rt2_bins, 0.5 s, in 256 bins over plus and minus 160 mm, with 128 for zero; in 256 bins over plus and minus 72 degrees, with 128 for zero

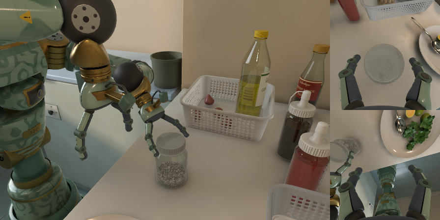R 461 -120 191, 0 0 -100, -24 -97 0, 75, tips 0 -43 96, 0 43 97. L 507 17 102, 71 -28 -65, -36 -93 1, 80, tips 0 46 96, 0 -45 97. Camera 657 -338 392, -36 80 -48, 91 40 -2

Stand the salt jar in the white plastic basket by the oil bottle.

0 120 105 130 128 128 128 24 128 128 128 128 128 128 127 128 128 136 144 133 11 128 128 128 128 128 128
